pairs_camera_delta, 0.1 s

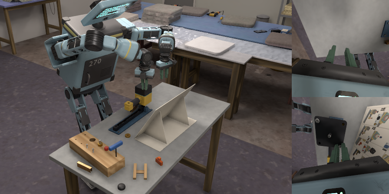R -8 -57 1852, -1 87 48, 97 13 -22, 9. L 126 -141 2121, -1 88 48, -82 27 -51, 29. Base. Camera 1042, 2 -88 -48

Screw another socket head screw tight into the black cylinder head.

R: position x=-1 y=-2 z=+0 rotation rx=-0.2 ry=+21.7 rz=+12.4 grip=-9 | L: position x=+0 y=-1 z=+0 rotation rx=+0.0 ry=+0.0 rz=+0.0 | base forward=+0 left=+0 turn_left=+0.0
